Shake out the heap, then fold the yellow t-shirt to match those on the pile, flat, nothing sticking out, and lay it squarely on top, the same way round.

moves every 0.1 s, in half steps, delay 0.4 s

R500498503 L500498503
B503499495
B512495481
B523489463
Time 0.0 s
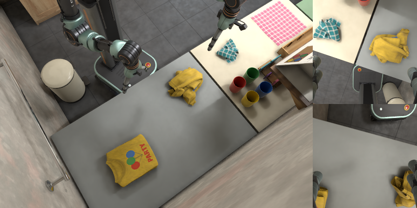C571 R480749367500600500562500579126t500425646i512574647m488574647e418717410 L575716404500600500438500421126t500575645i512426647m488426647e525682462

B533484447
B539481438
B542479433
B540480436
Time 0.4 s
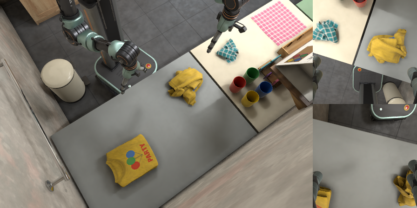C571 R477748364500600500565500576126t500425646i512574647m488574647e418717409 L573716398500600499435500424126t500575645i512426647m488426647e526682458

B534483445
B525488458
B513493477
L501496513
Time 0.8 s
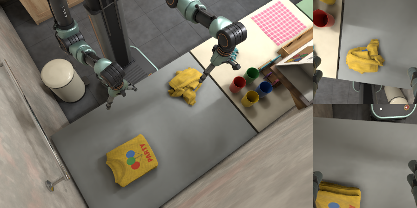C571 R463749342500600501577500564126t500425646i512574647m488574647e412717398 L564717358500600501423500436126t500575645i512426647m488426647e527681430

hold
hold
hold
hold
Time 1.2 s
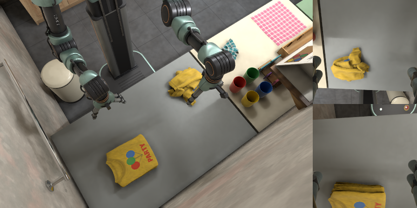C571 R451749331500600501583499556126t500425646i512574647m488574647e406717392 L553716337500600501417501444126t500575645i512426647m488426647e524682409

hold
hold
hold
hold
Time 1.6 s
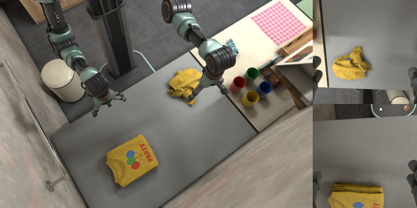C571 R452749333500600500583500556126t500425646i512574647m488574647e406717392 L554716339500600500417500444126t500575645i512426647m488426647e524682409

hold
L528506523493512496500t500495500i500505500m500505500
L553518543486524493500t500488500i500512500m500512500
L555534555482530491500t500488500i500512500m500512500
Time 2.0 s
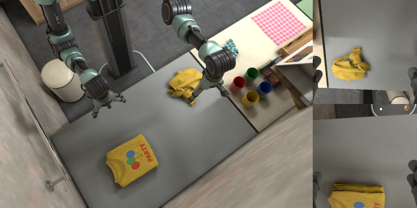C571 R452749332500600500583500556126t500425646i512574647m488574647e406717392 L554716338500600500417500444126t500575645i512426647m488426647e524682409

L538540551482528491500t500490500i500511500m500511500
L523542544486526493500t500493500i500511500m500511500
L513542538486524496500t500495500i500511500m500511500
L506546535486522496500t500495500i500510500m500510500
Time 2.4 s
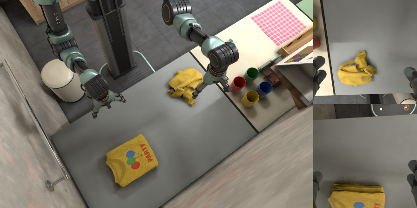C571 R452749332500600500583500556126t500425646i512574647m488574647e406717392 L560719343503600494411500453115t500567646i512435647m488435647e525687413

L501548534487522498500t500494500i500504500m500504500
L498548535488522497500t500492500i500503500m500503500
L497548534488520497500t500501500i500503500m500503500
L492552533488520497500t500491500i500511499m500511499
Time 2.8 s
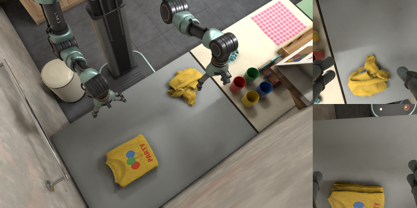C571 R452749333500600500583500556126t500425646i512574647m488574647e406717392 L565728352505598482404499471093t500558646i512448647m488448647e524699424

L491550528487520498500t500497500i500501500m500501500
L489548524488518499500t500491500i500505500m500505500
L488548521491514499500t500501499i500495500m500495500
L485548519494510498500
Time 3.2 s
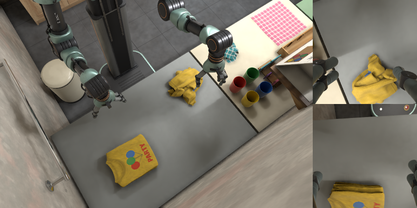C571 R452749333500600500583500556126t500425646i512574647m488574647e406717392 L565738358504596473401500485084t500553646i512452647m488452647e521707435

L486546517496510499500
L485548516494510501500t500501500
L485548516493510500500
L483548515493508500500
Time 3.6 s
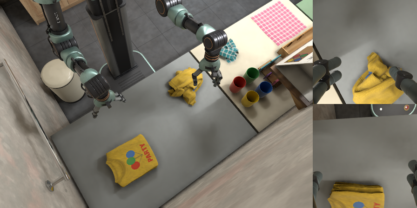C571 R452749333500600500583500556126t500425646i512574647m488574647e406717392 L562748362501594465400500497075t500547646i512455647m488455647e519713446

L481546514493508500500
L478546512494510501500
L478544507494510501500
L487528506496506499500
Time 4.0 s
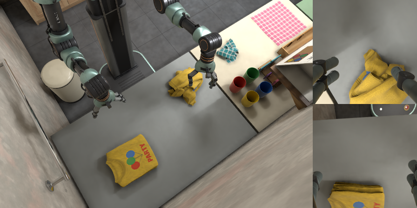C571 R452749333500600500583500556126t500425646i512574647m488574647e406717392 L559759365498592462400500504080t500549645i512452646m488452646e517715452

hold
L499498502
hold
hold
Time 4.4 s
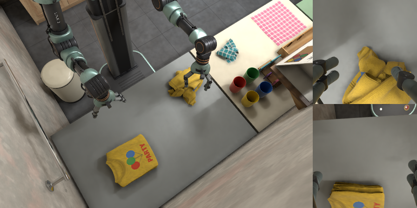C571 R452749333500600500583500556126t500425646i512574647m488574647e406717392 L555768366495591458401499510080t500549645i512452646m488452646e514717457

hold
hold
L501496503
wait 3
L497518493500496500500
L498536484500492500500
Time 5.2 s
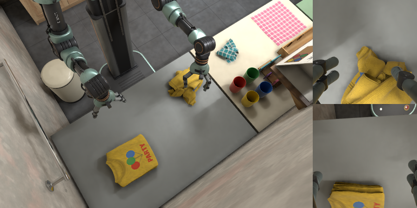C571 R452749333500600500583500556126t500425646i512574647m488574647e406717392 L555768367495591458401500511080t500549645i512452646m488452646e514717458

L497544479500490500500
L499542480500490500500
L498540482500490500500
L497538486500490500500
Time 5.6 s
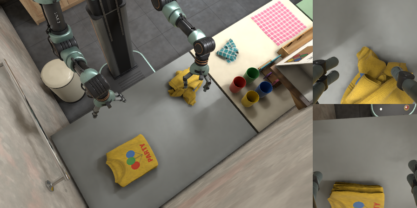C571 R452749333500600500583500556126t500425646i512574647m488574647e406717392 L555771366496591458400500509080t500549645i512452646m488452646e514717458

L498534489498492499500
L499532490498492499500
L500530493500494500500
L500528493
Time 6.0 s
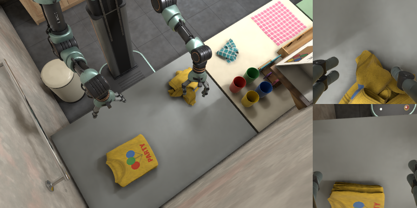C571 R452749332500600500583500556126t500425646i512574647m488574647e406717392 L554780361499591458400500502080t500549645i512452646m488452646e514716454

L502528494
L501526496
L499522497
L498516499
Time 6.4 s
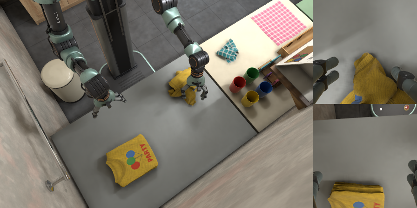C571 R452749333500600500583500556126t500425646i512574647m488574647e406717392 L554787359501591458400500497080t500549645i512452646m488452646e515715451

L499514502
L501512503
L501508503
L499510502
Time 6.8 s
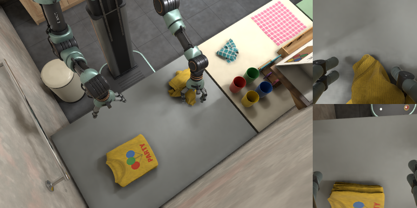C571 R452749333500600500583500556126t500425646i512574647m488574647e406717392 L555792358501591458400500497080t500549645i512452646m488452646e517714448

hold
hold
L498506503t500495500i500504500m500505501
L498502503t500494500i500505500m500506501
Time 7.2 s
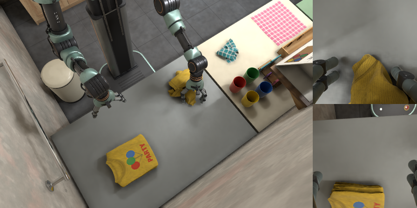C571 R452749333500600500583500556126t500425646i512574647m488574647e406717392 L555794357502591458400501497079t500549645i512452646m488453646e517714448

Li500505500m500506501
L498500503i500505500m500506501
Lt500496500i500505500
Lt500496500i500505500
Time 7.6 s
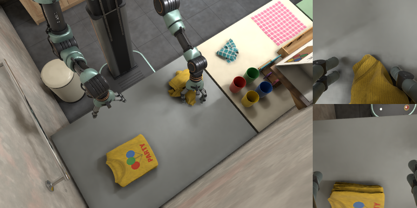C571 R452749333500600500583500556126t500425646i512574647m488574647e406717392 L555794357503591458400501497076t500547646i512454646m488454646e517713447

Lt500497500i500502500m500503500
Lt500490499i500508500m500510500
Lt500480496i500515498m500518498
Lt500471492i500523495m500527496
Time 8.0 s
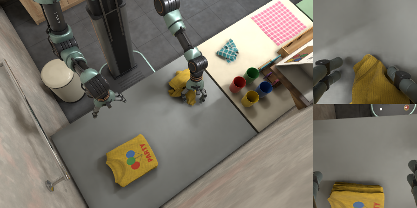C571 R452749333500600500583500556126t500425646i512574647m488574647e406717392 L555794357502591458400501497067t500542646i512460646m488455646e517714448

Lt500474492i500522495m500526495
Lt500480493i500519495m500522495
Lt500489497i500513497m500514497
Lt500493500i500509499m500509499
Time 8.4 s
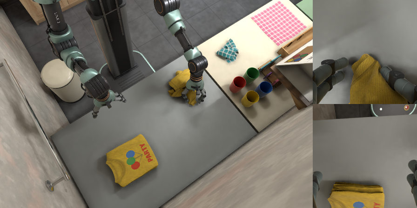C571 R452749333500600500583500556126t500425646i512574647m488574647e406717392 L555794357502591458400501497042t500527643i512471646m488465646e517714448

Lt500494500i500508499m500508499
Lt500492498i500509498m500509498
Lt500491496i500510497m500511497
Lt500489495i500511496m500512496
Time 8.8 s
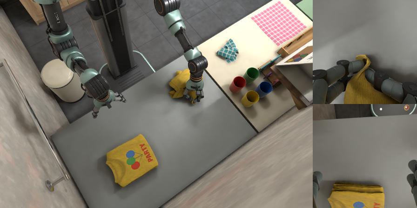C571 R452749332500600500583500556126t500425646i512574647m488574647e406717392 L555794358501591458400500497000t500505637i512491641m488489641e517714448

Lt500488495i500512496
L499498502t500487494i500512495m500513495
Lt500486493i500513494m500514494
Li500514494m500515494
hold
Lt500485492
Li500515493m500515493
hold
Lt500486493i500513494m500514494
Lt500487494i500512495m500513495
Lt500489495i500511495m500512495
Lt500495498i500507497m500507497
Lt500494498i500508497m500508497
Lt500495498i500507497
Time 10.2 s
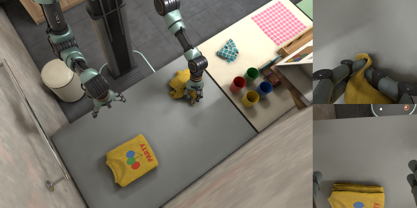C571 R452749333500600500583500556126t500425646i512574647m488574647e406717392 L554794358501591458400500497000t500504641i512494645m488491645e517714448

Lt500492496i500509496m500510496
Lt500489495i500511495m500512495
Lt500487493i500513494m500514494
Lt500484492i500515493m500516493
Lt500482490i500517492m500518492
Li500517491
Lt500482489
Li500518491
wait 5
L498484506496502499500
L496466509493506500500
L495454511490508501500t500484491i500516492m500517492
L495448511490508501500t500489495i500511495m500512495
L494448513491508499500t500495498i500507497m500507497
L495446511493506500500m500508497
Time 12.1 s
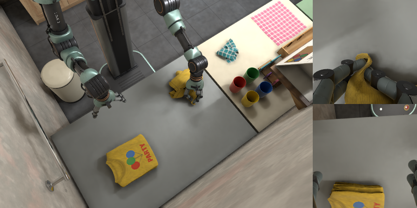C571 R452749332500600500583500556126t500425646i512574647m488574647e406717392 L554793358501590457400500497000t500504642i512494645m488491646e517714449

L496446509492506502500
L497440508490508501500
L496440507487508501500t500494498
L494434506484508502500
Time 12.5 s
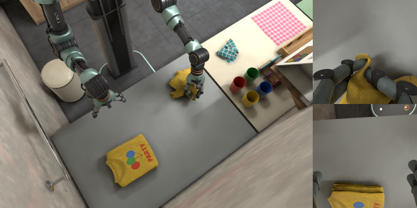C571 R452749333500600500583500556126t500425646i512574647m488574647e406717392 L553783360499587451400500503000t500504642i512494645m488491646e513716455

L493434507483508503500
L491428506483510503500t500492496i500509496m500510496
L489426505483508503500t500490495i500511495m500512495
L489422502483508503500t500487493i500513494m500514494
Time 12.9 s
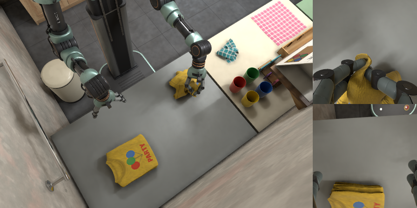C571 R452749332500600500583500556126t500425646i512574647m488574647e406717392 L553771361496584446400500508000t500504642i512494645m488491646e512717460

L487420501483508503500t500485492i500515493m500516493
L487422501483510503500t500483490i500517492m500518492
L487422501483510503500t500480488i500519490m500520490
L487418498483508503500
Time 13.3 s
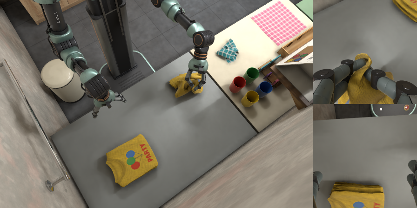C571 R452749333500600500583500556126t500425646i512574647m488574647e406717392 L551757362491577437401499514000t500504643i512494646m488491646e512718464

L487418498483508503500
L487418498483508503500
L488420497482508502500
L489424495483508503500
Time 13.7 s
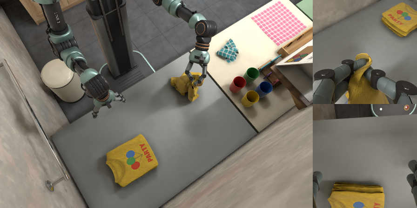C571 R452749333500600500583500556126t500425646i512574647m488574647e406717392 L548741361485569429402499520000t500504643i512494646m488491646e513718467

L489426495485506504500
L489426495485506504500
L489430495488504504500
L489428495488504504500
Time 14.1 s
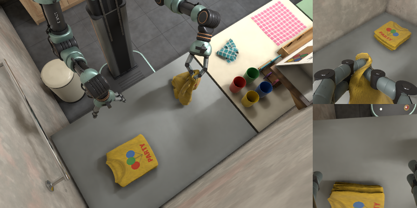C571 R452749333500600500583500556126t500425646i512574647m488574647e406717392 L545724360479560422403500525000t500504643i512494646m488491646e516718467

L490426493485502504500
L490428493485502504500
L488428492488504504500
L487430494488504504500
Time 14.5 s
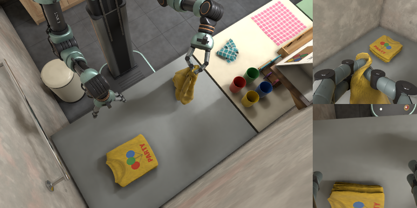C571 R452749333500600500583500556126t500425646i512574647m488574647e406717392 L543709359475551418404500529000t500504643i512494646m488491646e519718465

L488430492487504506500
L488430492487504506500
L489430491485504504500
L489430491486502503500
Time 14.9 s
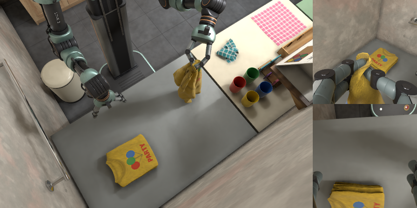C571 R452749333500600500583500556126t500425646i512574647m488574647e406717392 L541694357472543414405500531000t500504643i512495646m488491646e522717460

L488432490488502504500
L488432490488502504500
L489432488485504504500
L489438488488504504500
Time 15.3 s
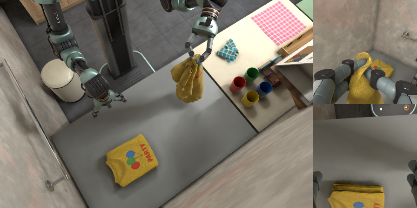C571 R452749333500600500583500556126t500425646i512574647m488574647e406717392 L539680355468533411406499534000t500504643i512495646m488491646e525715455

L493458493491502503500
hold
hold
L499498504
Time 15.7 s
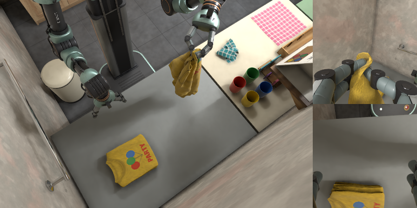C571 R452749333500600500583500556126t500425646i512574647m488574647e406717392 L536666352466524409406500535000t500504643i512495645m488491646e526712447

hold
hold
hold
hold
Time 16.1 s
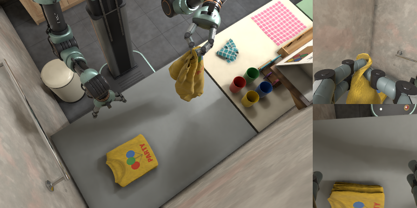C571 R452749332500600500583500556126t500425646i512574647m488574647e406717392 L536661351464520409407500536000t500504643i512495645m488491646e526711444

hold
hold
hold
hold
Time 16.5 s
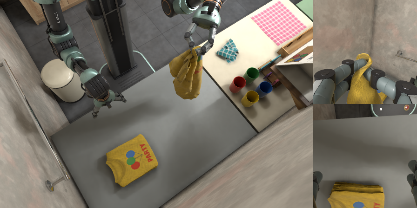C571 R452749333500600500583500556126t500425646i512574647m488574647e406717392 L536661351464520409407500536000t500504643i512495645m488491646e526711444

hold
hold
hold
hold
